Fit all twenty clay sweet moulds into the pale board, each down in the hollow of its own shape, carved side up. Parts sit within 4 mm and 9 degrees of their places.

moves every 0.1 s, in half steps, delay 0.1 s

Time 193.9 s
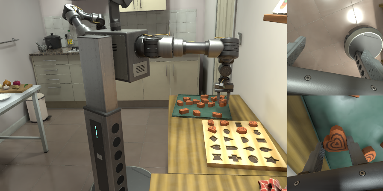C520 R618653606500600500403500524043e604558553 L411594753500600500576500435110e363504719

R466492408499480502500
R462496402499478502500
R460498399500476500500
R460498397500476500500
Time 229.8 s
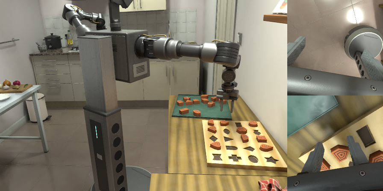C520 R611651571501600500585499448046e589557517 L411594753500600500576500435110e363504719

R490500611502520501500e548496594
R489498613502520501500
R489498609500522500500
R488500611500522500500
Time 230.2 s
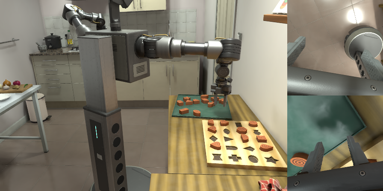C520 R609651595500600500576500435046e600557537 L411594753500600500576500435110e363504719

R488502611500520500500
R490504611500520500500
R490510601500520500500e509504603
R491516588502518501500
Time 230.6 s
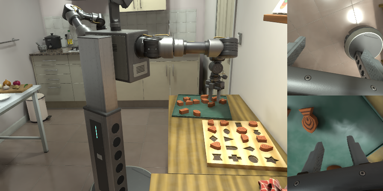C520 R607651618500600499565500424046e605558561 L411594753500600500576500435110e363504719

R493522565503514499500
R496530540501508498500
R498526519500504500500
R501512507
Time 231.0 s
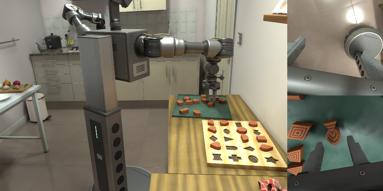C520 R605657631500600499558500419046e605561576 L411594753500600500576500435110e363504719

hold
hold
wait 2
R500516500
R500530500
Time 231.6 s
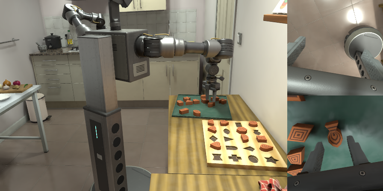C520 R605658631500600500558500418046e605562577 L411594753500600500576500435110e363504719

R499532497
R500524500
R500516500
R500508500
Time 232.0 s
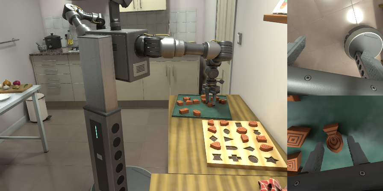C520 R605664631500600500558500418046e604565578 L411594753500600500576500435110e363504719

hold
hold
R500500500500500500477
hold
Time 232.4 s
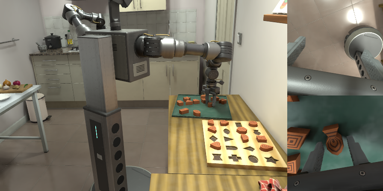C520 R605665631500600500558500418046e604566578 L411594753500600500576500435110e363504719

hold
hold
hold
hold
R500486500500500500490
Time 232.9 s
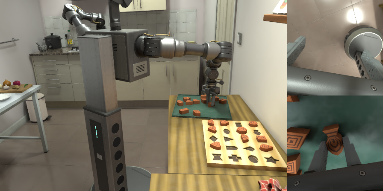C520 R605665631500600500558500418030e604566578 L411594753500600500576500435110e363504719

R500470500
R500456500
R500450496
R505456485500496500500
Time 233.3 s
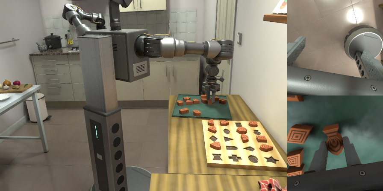C520 R605658631500600500558500418030e605563577 L411594753500600500576500435110e363504719

R510466467500494500500
R519480443500488500500
R526486422500484500500
R530492404500480500500
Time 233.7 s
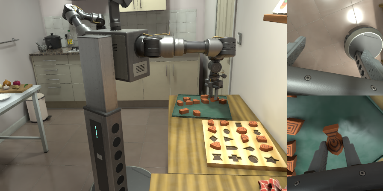C520 R608652622500600500563500422030e605559569 L411594753500600500576500435110e363504719

R533494396500478500500
R535498391500478500500
R534500393500478500500e478488407
R535500391500478500500
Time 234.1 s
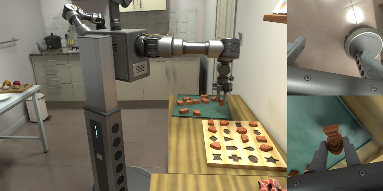C520 R615651600500600500575500433030e603557549 L411594753500600500576500435110e363504719

R535500393500476500500
R533500392498476499500
R533500390498478499500
R535498393500478500500
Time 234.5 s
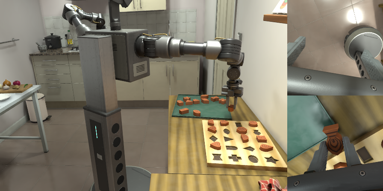C520 R623651577500600500585500447030e597556531 L411594753500600500576500435110e363504719

R535500391500476500500
R535500393498476499500
R535500393498478499500
R535500393500478500500
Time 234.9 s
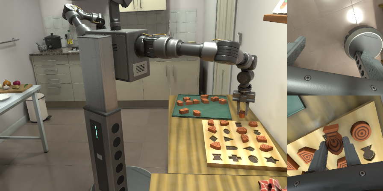C520 R630651553500600500593500462030e590556518 L411594753500600500576500435110e363504719

R534504395500476500500
R529508410498478499500
R524510425498482499500
R517516451500488500500
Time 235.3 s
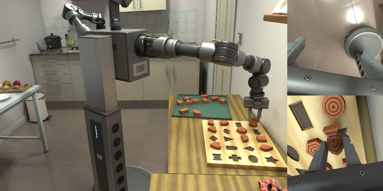C520 R637652532500600500597500478030e586556513 L411594753500600500576500435110e363504719

R510518472501492498500
R504512486
hold
hold
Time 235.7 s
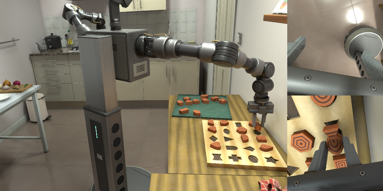C520 R639655527500600500598500483030e586557513 L411594753500600500576500435110e363504719

hold
R500514500
R500530500
R500532500
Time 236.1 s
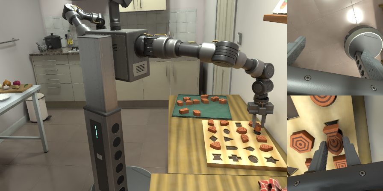C520 R639657527500600500598500482030e587557513 L411594753500600500576500435110e363504719

R500524500
R500516500
R500512500
hold
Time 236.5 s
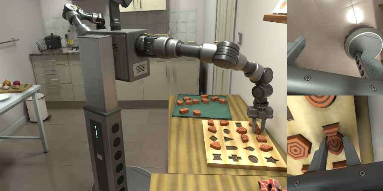C520 R639662527500600500598500482030e588558515 L411594753500600500576500435110e363504719

hold
hold
R500500500500500500510
hold
hold
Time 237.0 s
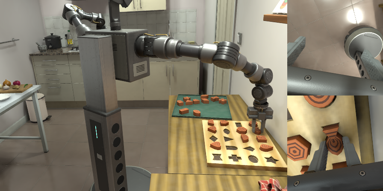C520 R639663527500600500598500482031e588558516 L411594753500600500576500435110e363504719

hold
R499488502
R500468500
R497456507
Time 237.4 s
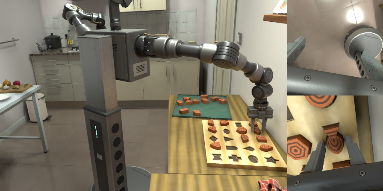C520 R639661527500600500598500482040e588558515 L411594753500600500576500435110e363504719

R492456523499504502500
R490464548499510502504
R484474571500518500500
R479484591500522500500
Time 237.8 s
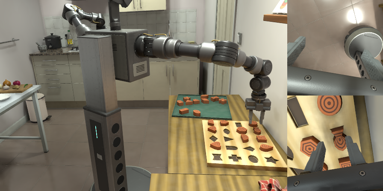C520 R637652534500600500597500477040e587556513 L411594753500600500576500435110e363504719

R476492603500524500500
R473496610500526500500
R472498612500528500500e532496547 Le498500499
R474500613502528501500
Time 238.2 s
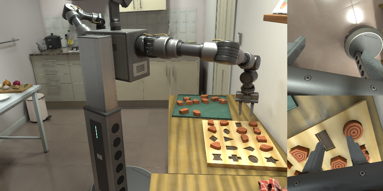C520 R632651556500600500591499460044e590556518 L411594753500600500576500435110e363504719

R475498611502528501500
R470502611499528502500
R475500611500526500500
R474500613502526501500
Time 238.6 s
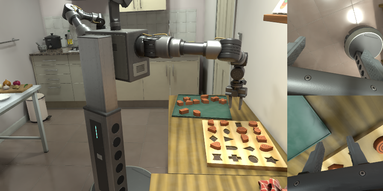C520 R626651580500600499581499442044e597556531 L411594753500600500576500435110e363504719

R472500612502528501500
R472498612500528500500
R473500610500528500500e522502597
R475500611500528500500e515500599
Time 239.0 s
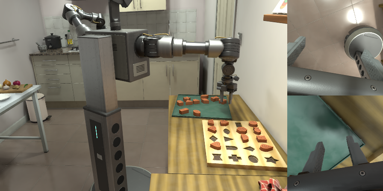C520 R620651604500600500568500427044e603557549 L411594753500600500576500435110e363504719

R474498613500528500500
R473500610500526500500
R474500613502526501500
R475500611502528501500
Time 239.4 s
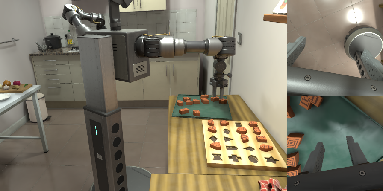C520 R615651628500600500552500415044e605558571 L411594753500600500576500435110e363504719

R473498610500528500500e483492606
R473502610500526500500e477488615
R475502611501526498500e471502610
R474510602501526498500e466518601
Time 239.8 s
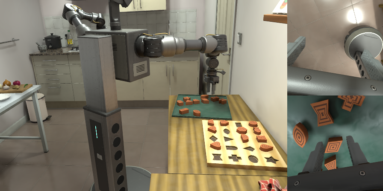C520 R609651652500600500534500406044e602558594 L411594753500600500576500435110e363504719

R479516587500522500500e462518586
R487522564500516500500
R492530538501512498500
R496526520
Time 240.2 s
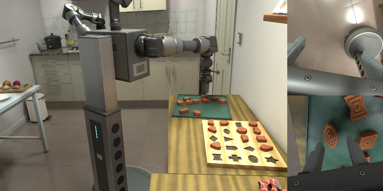C520 R605655669500600499519499402044e594561614 L411594753500600500576500435110e363504719

R499512508
hold
hold
R501516498
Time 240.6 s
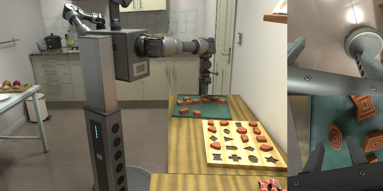C520 R605658671500600500517500402044e592564617 L411594753500600500576500435110e363504719

R501530498
R501532498
R500524500
R500516500
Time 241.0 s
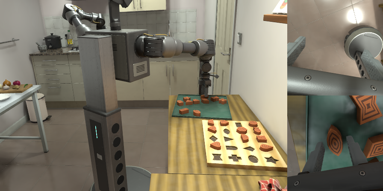C520 R605663671500600500517500402044e592567617 L411594753500600500576500435110e363504719

R500508500
R500502500
hold
R500500500500500500477
hold
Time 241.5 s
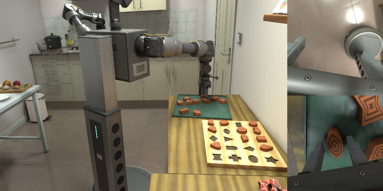C520 R605665671500600500518500402044e591569618 L411594753500600500576500435110e363504719

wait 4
R500500500500500500492
hold
hold
R500486500500500500490
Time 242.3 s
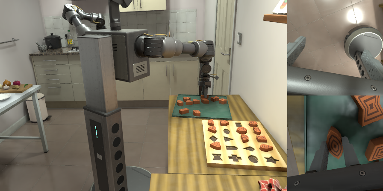C520 R605665671500600500518500402027e591569618 L411594753500600500576500435110e363504719

R500470500
R501456498
R500450496
R500454485499504502500
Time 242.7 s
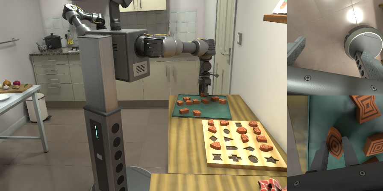C520 R605659671501600500518500402027e592565617 L411594753500600500576500435110e363504719

R500466471499510502500e518470469
R499478447500520500500e529472445
R497486429500528500500e532482422
R498492411500534500500e535494412
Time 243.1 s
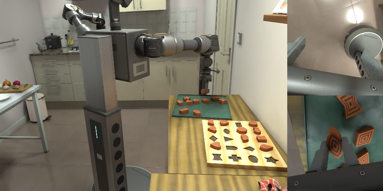C520 R605652665500600500510500400027e597559609 L411594753500600500576500435110e363504719

R498496405499538502500e528482412
R497498403499540502500e525486410
R497500403500538500500e521496409
R497500403500538500500
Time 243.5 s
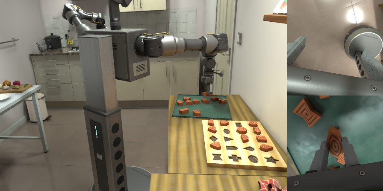C520 R604651645500600500482500402027e603556590 L411594753500600500576500435110e363504719

R498498405499540502500
R498500401499540502500
R497500403500538500500
R497500403500538500500
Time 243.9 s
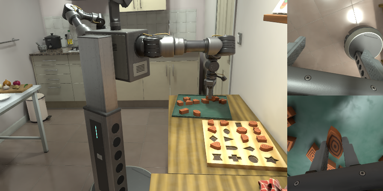C520 R604651624500600500454500411027e605557569 L411594753500600500576500435110e363504719

R498500401500538500500
R498500401500538500500
R499500403499540502500
R499500403499540502500
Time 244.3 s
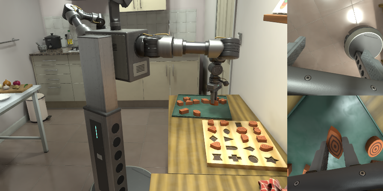C520 R603651603500600500431501427027e603557547 L411594753500600500576500435110e363504719

R497500404500538500500
R497500404500538500500
R497498403500538500500
R497498403498538499500
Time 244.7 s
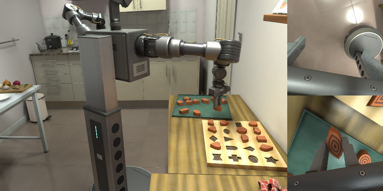C520 R603651582500600500413500451027e595557527 L411594753500600500576500435110e363504719

R499500403498538499500
R497500403499540502500
R498500401500540500500
R497502403500538500500e435496434
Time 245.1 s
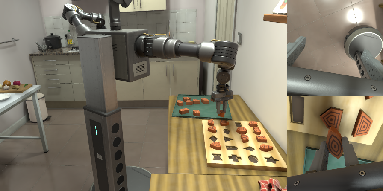C520 R603651561500600500402500478027e584556510 L411594753500600500576500435110e363504719

R497504403500538500500e437500439
R498508416500536500500
R500510432498530499500
R500514456498520499500
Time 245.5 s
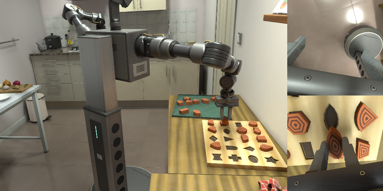C520 R602652541500600500400500506027e571555497 L411594753500600500576500435110e363504719

R501518474500514500500
R499512488
hold
hold
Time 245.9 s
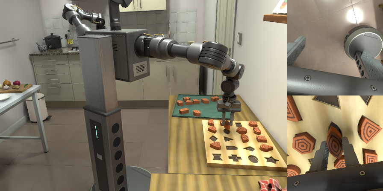C520 R602655534500600500402500517027e568554495 L411594753500600500576500435110e363504719

hold
R500514500
R500530500
R502532501
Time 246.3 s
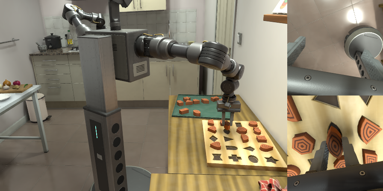C520 R602656534500600500401500517027e569554495 L411594753500600500576500435110e363504719

R502524501
R500516500
R497512501
hold
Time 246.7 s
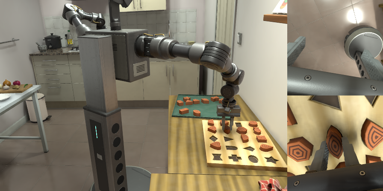C520 R602662534500600500401500517027e571555497 L411594753500600500576500435110e363504719

R500502500
hold
hold
R500498500500500500512
hold
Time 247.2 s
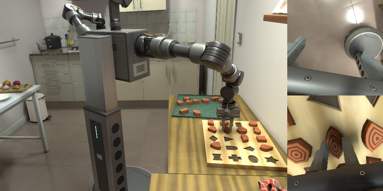C520 R602663534500600500401500517027e572555497 L411594753500600500576500435110e363504719

R500500500
hold
R500496500
R500478500
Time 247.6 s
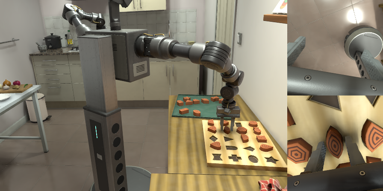C520 R602663534500600500401500517039e572555497 L411594753500600500576500435110e363504719

R499460502e482500486
R502456514e489502491
R508460532500500500526
R515472555
